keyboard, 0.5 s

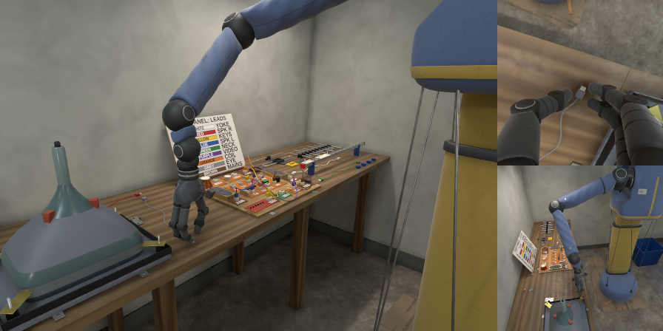R -173 475 859, 0 100 0, -50 0 -87, 27, tips 0 -25 176, 15 24 178, -15 24 178. Base. Camera 1232, 0 29 96, 100 0 0

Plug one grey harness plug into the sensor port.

> f6
